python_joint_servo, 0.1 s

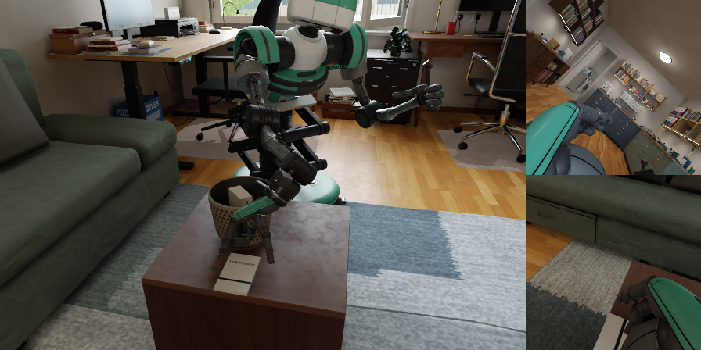R joints 81 20 2 42 -32 -89 124, 709 -562 564, 36 -29 -88, -67 -75 -3, 66, tips 15 -8 124, 15 103 125, 7 43 74, -10 41 66, -21 39 59. L joints 41 17 -4 112 98 -48 20, 601 54 811, -9 -99 5, -96 8 -28, 96, tips 15 12 123, 21 -106 124, 4 -106 125, -13 -107 122, -28 -104 102. Torso joints 11. Camera 1265 -852 1071, -77 46 -45, 52 85 -1
right.servo_j([1.420, 0.349, 0.030, 0.725, -0.566, -1.547, 2.169])
right.gripper.move(0.066)
right.move_thumb(0.015, -0.008, 0.124)
right.move_index(0.015, 0.103, 0.125)
right.move_middle(0.007, 0.043, 0.074)
right.move_ring(-0.010, 0.041, 0.066)
right.move_little(-0.021, 0.039, 0.059)
left.servo_j([0.716, 0.289, -0.067, 1.960, 1.702, -0.839, 0.341])
left.gripper.move(0.096)
left.move_thumb(0.015, 0.012, 0.123)
left.move_index(0.021, -0.106, 0.124)
left.move_middle(0.004, -0.106, 0.125)
left.move_ring(-0.013, -0.107, 0.122)
left.move_little(-0.028, -0.104, 0.102)
torso.move(0.011)

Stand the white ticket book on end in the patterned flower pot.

right.servo_j([1.414, 0.365, 0.040, 0.655, -0.565, -1.487, 2.206])
right.gripper.move(0.069)
right.move_thumb(0.015, -0.012, 0.124)
right.move_index(0.015, 0.105, 0.124)
right.move_ring(-0.010, 0.040, 0.066)
right.move_little(-0.021, 0.039, 0.058)
